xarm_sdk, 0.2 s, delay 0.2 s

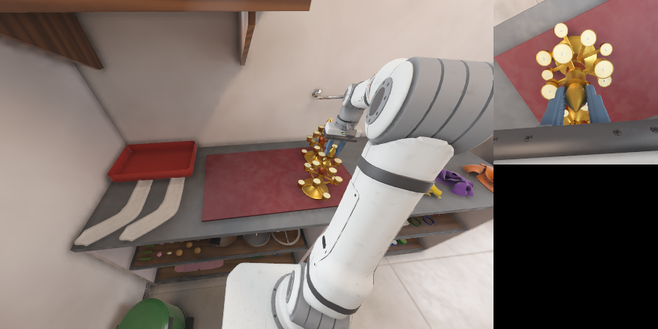R 524 -179 258, 0 0 -100, 17 98 0, 27. Base. Camera 6 152 691, 71 2 -70, 3 -100 0
arm.set_servo_cartesian([524.1, -179.4, 258.0, 179.9, -0.2, 169.9])
arm.set_gripper_position(208)
base.move(0.0, 0.0, 0.0)

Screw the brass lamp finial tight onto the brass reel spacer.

arm.set_servo_cartesian([523.9, -179.4, 259.8, 179.9, -0.2, 172.9])
arm.set_gripper_position(324)
base.move(0.2, 0.0, 0.0)
